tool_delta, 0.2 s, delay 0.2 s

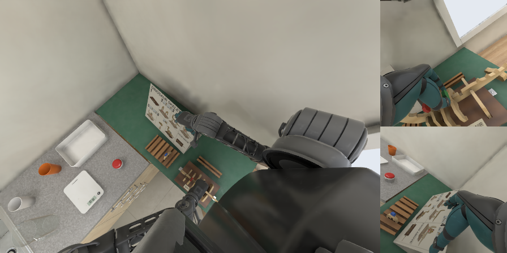R -24 640 206, 0 100 0, -77 0 64, 96, tips 15 -12 123, 21 106 124, 4 106 125, -13 107 122. L 57 809 -85, 1 100 0, -63 1 -77, 9, tips 15 -29 125, 16 -62 126, 7 -45 65, -10 -42 58. Base. Camera 977, 0 95 31, 100 0 0

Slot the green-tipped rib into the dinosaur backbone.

R500500500 L500500500500500500499t500501500i500499500m500500500r500500500 B500500500
